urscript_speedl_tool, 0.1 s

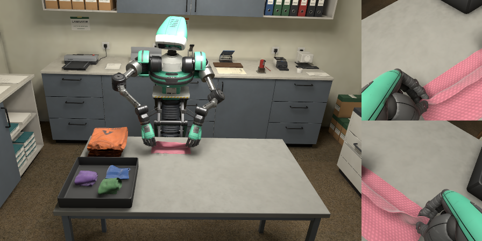R -132 962 1647, 22 92 32, 19 29 -94, 0, tips 14 46 121, 19 57 126, 4 54 124, -13 50 122, -28 53 109. L 76 963 1652, -25 92 30, 10 -28 95, 0, tips 16 -46 122, 22 -59 126, 4 -54 124, -13 -51 122, -27 -53 110. Base. Camera 1012, 1 44 90, 100 -3 0

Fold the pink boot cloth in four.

speedl(in_tool([-0.008, 0.013, 0.008, 0.10, 0.03, 0.02]), a=5) # right
rq_move(255) # right
set_thumb([0.000, 0.000, 0.000]) # right
set_index([0.000, 0.000, 0.000]) # right
set_middle([0.000, 0.000, 0.000]) # right
set_ring([0.000, 0.000, 0.000]) # right
set_little([0.000, 0.000, 0.000]) # right
speedl(in_tool([-0.002, -0.006, 0.003, -0.12, 0.04, -0.02]), a=5) # left
rq_move(255) # left
set_thumb([0.000, 0.000, 0.000]) # left
set_index([0.000, 0.000, 0.000]) # left
set_middle([0.000, 0.000, 0.000]) # left
set_ring([0.000, 0.000, 0.000]) # left
set_little([0.000, 0.000, 0.000]) # left
set_base([0.000, 0.000, 0.00])
